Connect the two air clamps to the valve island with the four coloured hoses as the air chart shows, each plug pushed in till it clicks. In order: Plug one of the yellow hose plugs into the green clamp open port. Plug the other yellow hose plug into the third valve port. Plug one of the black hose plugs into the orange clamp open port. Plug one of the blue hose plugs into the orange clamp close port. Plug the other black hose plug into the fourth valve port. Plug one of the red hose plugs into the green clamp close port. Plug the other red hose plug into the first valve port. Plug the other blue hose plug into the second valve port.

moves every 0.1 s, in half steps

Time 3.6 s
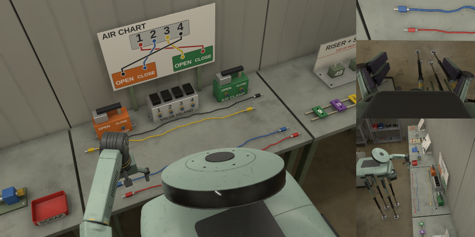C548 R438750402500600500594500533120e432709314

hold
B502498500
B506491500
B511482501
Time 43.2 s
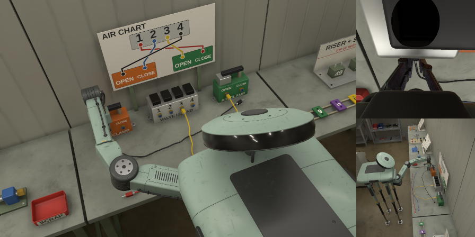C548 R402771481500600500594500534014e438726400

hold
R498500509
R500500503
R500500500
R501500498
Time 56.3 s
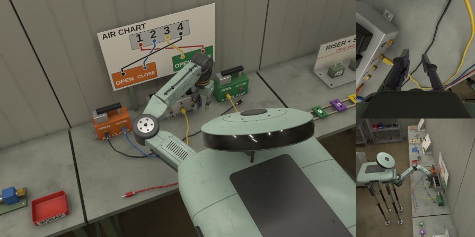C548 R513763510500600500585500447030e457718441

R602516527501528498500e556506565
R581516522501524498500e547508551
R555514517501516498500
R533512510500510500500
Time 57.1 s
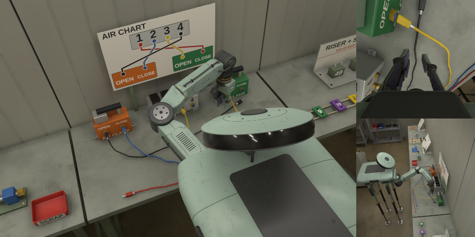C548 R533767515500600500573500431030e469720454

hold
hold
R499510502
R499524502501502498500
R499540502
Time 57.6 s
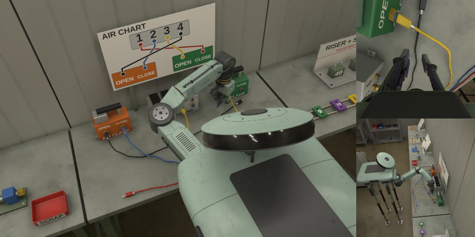C548 R533769515500600500572500431030e468722454

R499550502500504500490e493520500
R499552502
R499544502
R500532500
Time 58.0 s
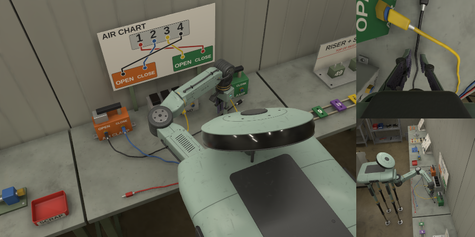C548 R533780516500600500571500430020e467726455

R500518500500500500480
R500508500
hold
hold
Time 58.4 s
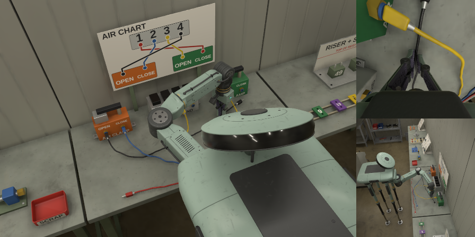C548 R533782516500600500571500430006e467728455

hold
hold
hold
hold
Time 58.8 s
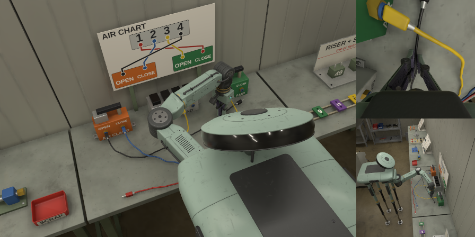C548 R533782516500600500571500430005e467728455

R492500491
R482500481
R466500469
R451498458e454494452
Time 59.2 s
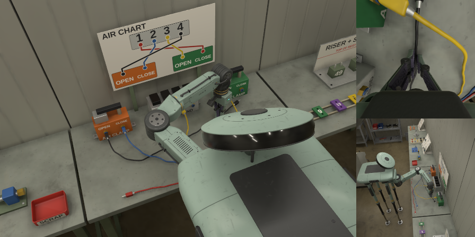C548 R529782512500600500571500430005e463728451

R443498449
R443498446
R444500448
R448500453e459500441
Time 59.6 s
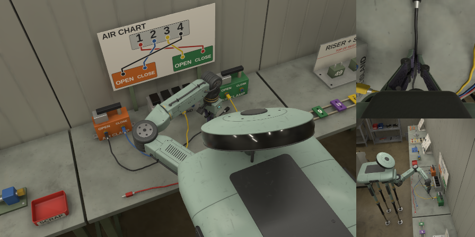C548 R517782501500600500571500430005e452728438

R459498464
R474498478500500500525
R488500489
hold
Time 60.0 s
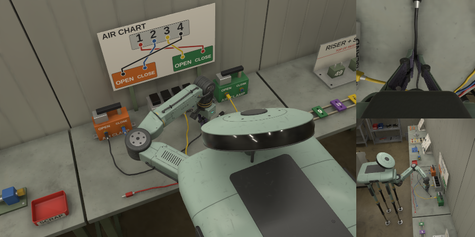C548 R511782495500600501571500430011e448728431

hold
hold
hold
hold
hold
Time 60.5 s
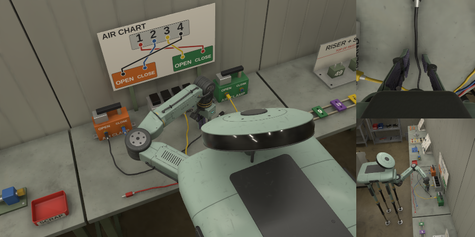C548 R511782495500600500571500430030e448728431

R505494506
R512488514
R526478525500502500500
R538470536500504500500
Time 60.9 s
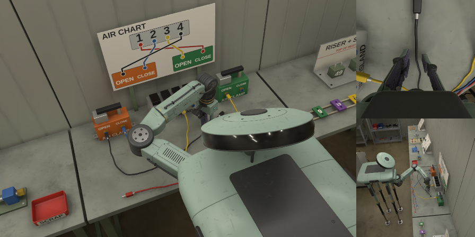C548 R515778499500600500570500429030e450727434

R551466549500504500500e545476557
R559470555e554478564
R556478552500502500500e554484558
R548486546e548492549
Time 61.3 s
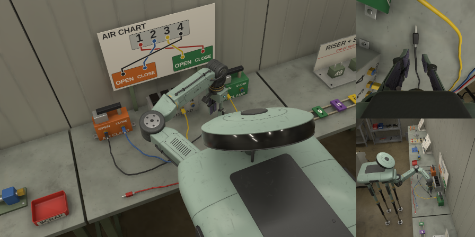C548 R526773510500600499569500428030e460723447

R536490535e538494536
R523494520e521496519
R508498509
R503500502
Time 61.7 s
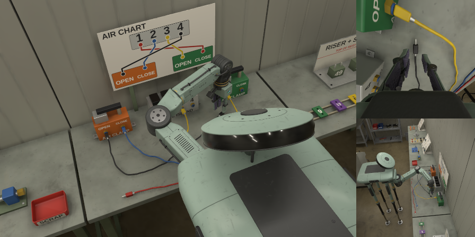C548 R531771514500600500569500428030e466722452

hold
R500500500
R500502500
R498512499
R497524498500500500494
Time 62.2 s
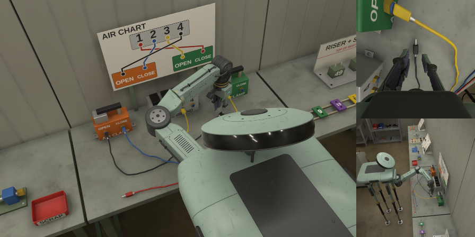C548 R530773514500600500569500428030e466723452

R497536498
R498544499
R498538499
R500526500500500500476
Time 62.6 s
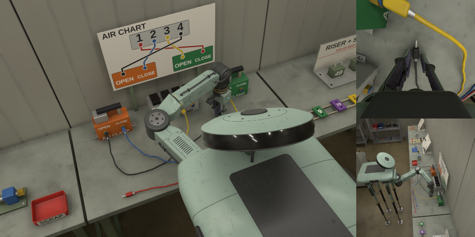C548 R530781514500600500569500428023e464727452

hold
R501504498
hold
hold
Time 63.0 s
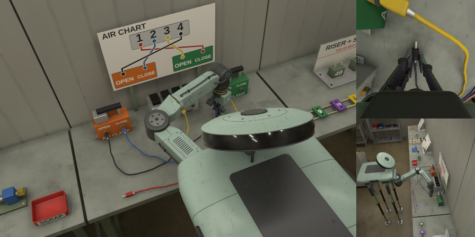C548 R530782514500600500569500428014e464728452

R500500500
hold
hold
R500490500500498500500e503486500
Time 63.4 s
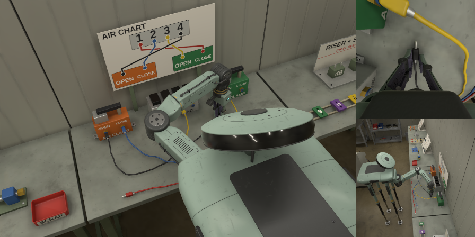C548 R530782514500600500569500428014e464728452

R500476500500496500500
R500452500500494500500
R498436499500490500500
R490434493500480500500
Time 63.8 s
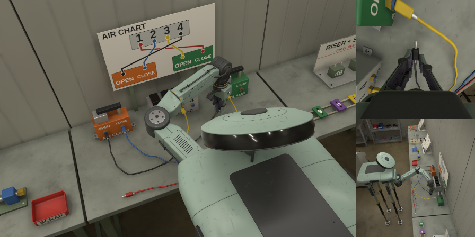C548 R530771513500600500573500432014e465723452

R481442488502470501500e493460480
R469460479502456501500e481464468
R462480471500444500500e472478461
R453496466500434500500e465484453
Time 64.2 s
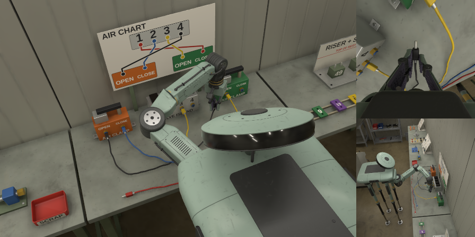C548 R523764508500600502592501462014e461716445

R449502464500430500500e464482448
R448504463501430498500e465482443
R448504466501432498500
R453510476500440500500
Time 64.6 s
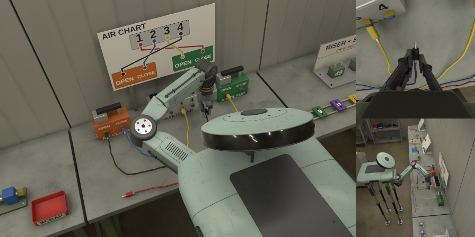C548 R512765501499600503599500512014e453713433

R458518493500450500500
R465526513500466500500
R473528529500480500500
R479524537502490501500e505508514
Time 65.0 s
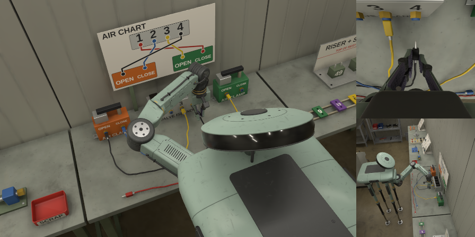C548 R505770504499600502594500534014e451715431

R486516535e506506515
R492506524e506500509
R495500514
R498498506
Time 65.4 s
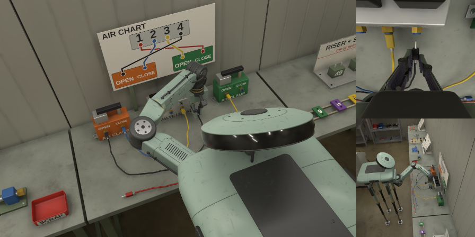C548 R503772509499600503594500534014e452715433

R500500503
R500500503
hold
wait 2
R499500502
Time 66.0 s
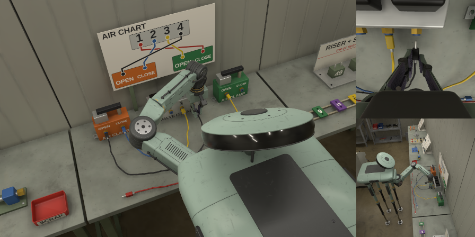C548 R503772509498600503594500534014e453715433

R498500506
R499500512498498499500
R499500512
R497500510
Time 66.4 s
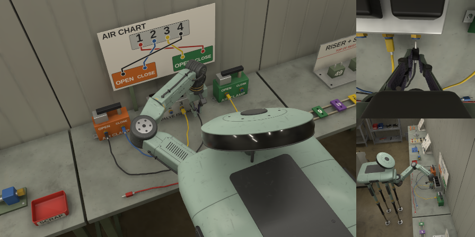C548 R503772511499600502594500535014e453716435

R496500509
R496500512
R496500512
R496500512
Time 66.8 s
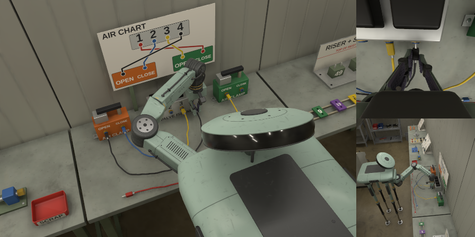C548 R502772513499600502594500535014e454716436

R495500514
R495500516
R494500515
R494500518
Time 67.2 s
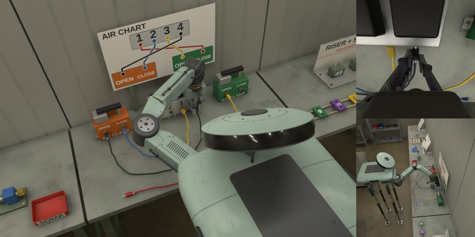C548 R502771514499600501594500535014e455717438

R493500520
R493502520
hold
hold
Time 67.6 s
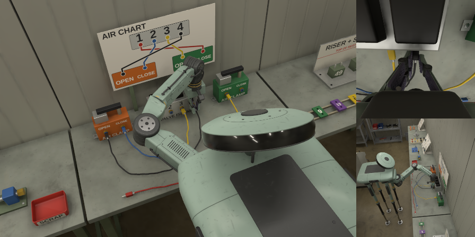C548 R501771515499600500594500535014e455717438

R497502508
R499502502
R500502500
R502500497
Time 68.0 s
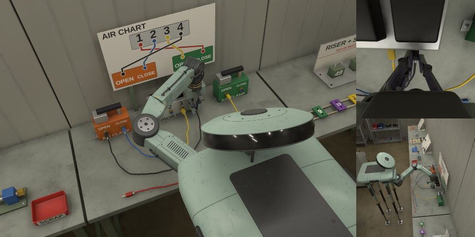C548 R501772515499600502594500535014e455717438

hold
hold
hold
R500500497500500500516
hold
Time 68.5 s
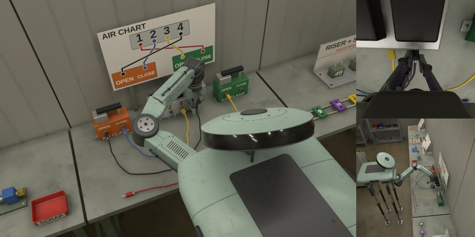C548 R501772515499600502594500535015e455717437

hold
hold
hold
hold
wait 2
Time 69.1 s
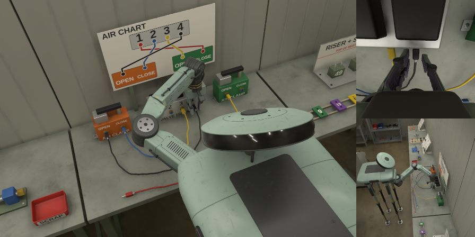C548 R501772515499600502594500535030e455717437

R502490497e501490496
R506478492498502499500e502484494
R519466485498506499500e504482495
R534460478497514498500e509480502
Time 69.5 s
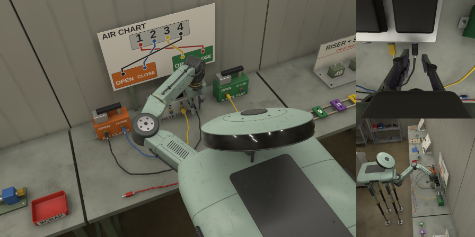C548 R503767513500600502594500533030e455714436

R563464470496526499500
R587474461497536500500
R611488456500546500500
R622496455500554500500e537494541
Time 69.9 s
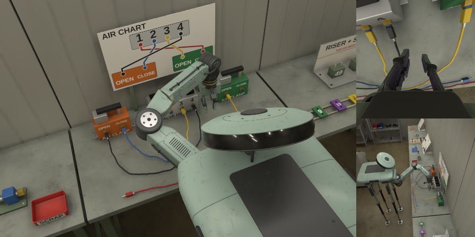C548 R521762506500600501600500509030e459712441

R627502456498556499500e546494548
R631502454498558499500
R628502454498556499500
R628502454500556500500e571498559
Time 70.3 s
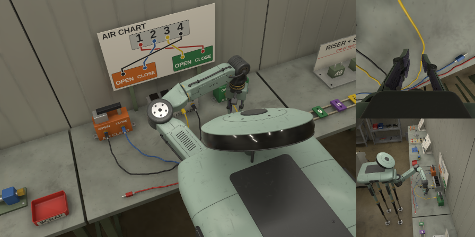C548 R548762496500600500595500467030e470711452

R628502454500554500500e578498556
R627502456498554499500e586500555
R629504455498556499500
R628504454500556497500
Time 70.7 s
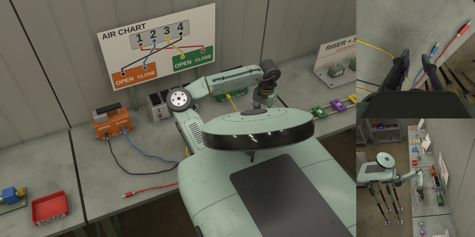C548 R575763487499600500574500433030e489711464

R621506456500554497500e600508541
R613510460501550498500e599506532
R599514465501542498500e589510525
R577516471501534498500e572512517
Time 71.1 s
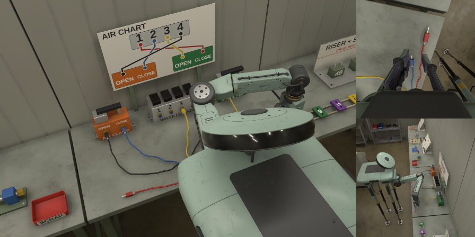C548 R599765478500600500545500411030e510713472

R552514482501524498500e550510510
R530510490498514499500e528508506
R514506495
hold
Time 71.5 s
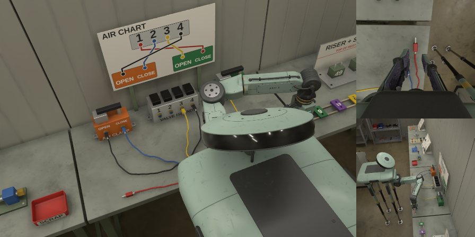C548 R607767476500600499533500406030e518714473

R500500500501500498500
hold
R500502500
R500510500
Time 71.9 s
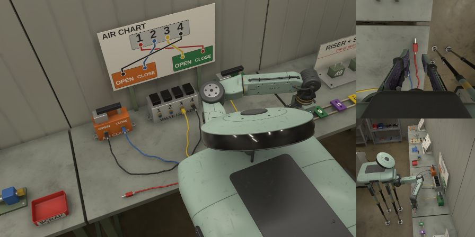C548 R607767476500600500533500406030e517715473

R497522500
R496538499
R496550499500500500494
R497552500
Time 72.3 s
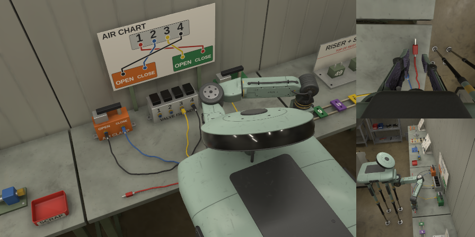C548 R607774475500600500533500406029e516718474

R499544502e499518504
R498532499e499508502
R498520499500500500476
hold
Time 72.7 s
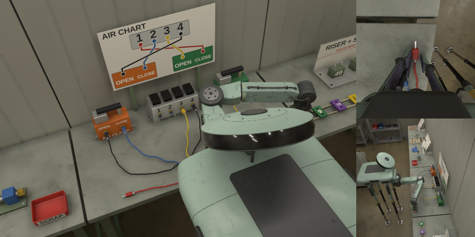C548 R606782475500600500533500406021e516721475

hold
hold
hold
hold
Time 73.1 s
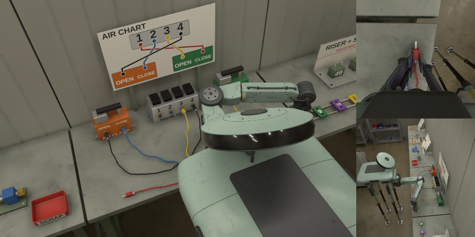C548 R606782475500600500533500406014e516721475

hold
hold
R500488500500498500500
R500474500500496500500
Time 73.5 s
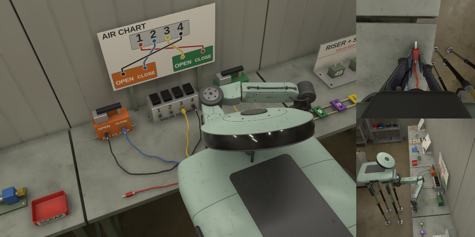C548 R606781475500600500534500406014e516721475

R499452502502492501500
R496436505502486501500
R488434516500474500500e490462487
R474442531500462500500e476462485
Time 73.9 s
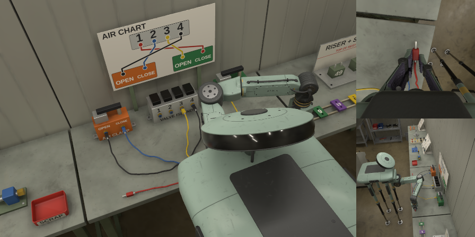C548 R605769477500600501544500410014e515715473

R459462547500448500500e464472485
R447482560500438500500e455482486
R437496573503430500500e451488485
R435502576503426500500e454490485
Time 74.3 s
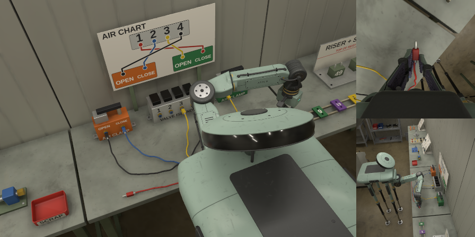C548 R594764489500600501578501438014e506710470

R436502574503426500500e458496489
R435502576503426500500e462516497
R436504574503426500500e467520497
R436506574503426500500e472510494
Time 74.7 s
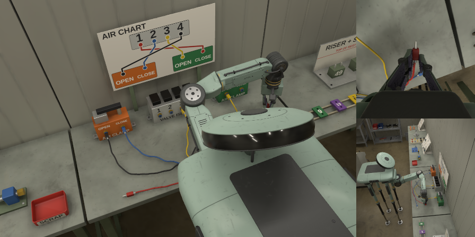C548 R580765505500600502599500489014e498713468

R440508572503436500500e478502493
R444514573503444500500e485504496
R453524572501458498500e493514502
R464528563500474500500e502518507
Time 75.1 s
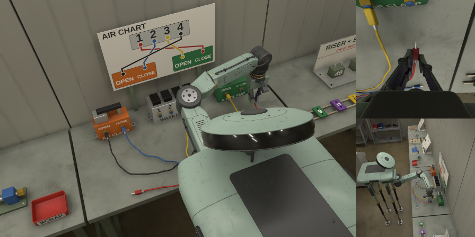C548 R568768520500600503596500529014e495714468

R476524552502488501500e507516508
R485516539e508510506
R492508527e508504503
R496502515
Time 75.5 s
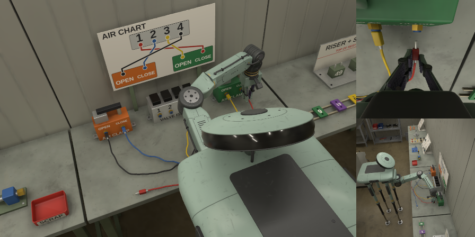C548 R564772529499600503594500535014e496717469

R500498507
hold
R499500502
hold
hold
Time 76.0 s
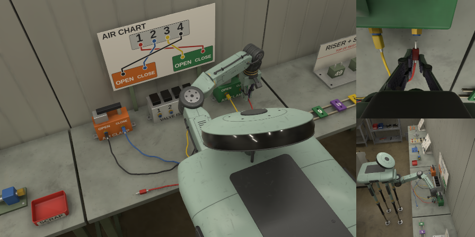C548 R564771530499600503594500534014e497717469

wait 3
R500500503
R500500507498500499500
R499502512
R499502512
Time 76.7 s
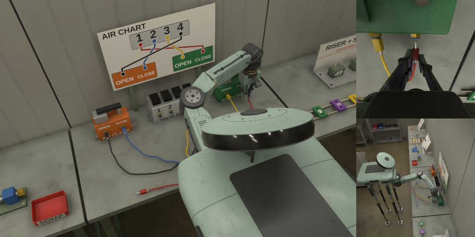C548 R564772532500600502594500534014e498717470

R497500510
R496500512
R496500512
R496500512
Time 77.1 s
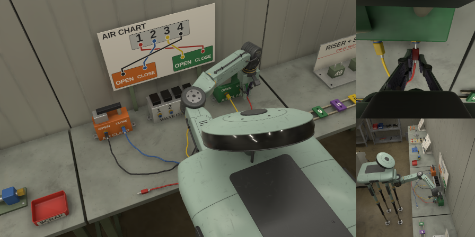C548 R563772534499600502594500534014e499718470

R496500512
R496500515
R496500515
R496500515
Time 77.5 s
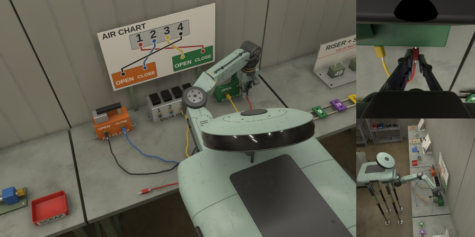C548 R563772535499600501594500534014e500719471

R495500519
R494500521
hold
hold
R500500507
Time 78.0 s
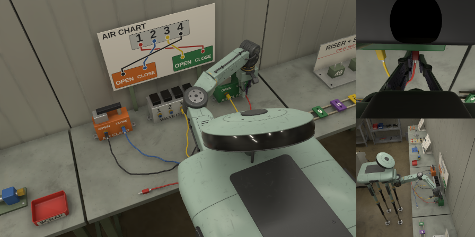C548 R562771537499600501594500534014e501719471

R500500503
R500500500
R501500498
R502500497
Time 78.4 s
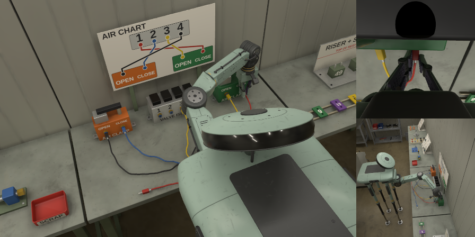C548 R562772537499600502594500534014e500719471

hold
hold
R500500500
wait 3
R501500498500500500516
